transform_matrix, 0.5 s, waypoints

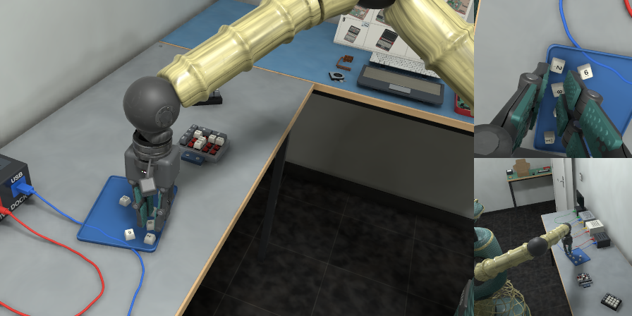R 727 93 59, 0 0 -100, 97 25 -1, 20. Camera 339 600 670, 34 -73 -60, -87 -48 10
matrix: -0.248 0.969 -0.004 0.727 0.969 0.248 -0.004 0.093 -0.003 -0.005 -1.000 0.059; gripper: 0.020

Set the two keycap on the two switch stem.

matrix: -0.251 0.968 0.000 0.720 0.968 0.251 0.002 0.125 0.002 0.000 -1.000 0.050
